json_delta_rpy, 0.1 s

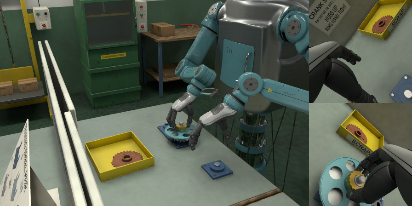R 396 27 75, 1 1 -100, 99 -11 0, 40, tips 15 18 125, 22 73 126, 4 72 125. L 424 281 141, 0 0 -100, -97 26 0, 96, tips 15 12 123, 21 -103 125, 4 -106 126. Base. Camera 880 950 624, -34 -85 -39, -92 39 -3

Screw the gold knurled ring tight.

{"right": {"position": {"x": -0.3, "y": 0.0, "z": -0.3}, "rotation": {"roll": -0.2, "pitch": 0.0, "yaw": 12.0}, "grip": 0.49, "thumb": {"thumb_x": 0.2, "thumb_y": -2.7, "thumb_z": 0.0}, "index": {"index_x": 0.0, "index_y": 2.8, "index_z": 0.0}, "middle": {"middle_x": 0.0, "middle_y": 3.4, "middle_z": 0.0}}}
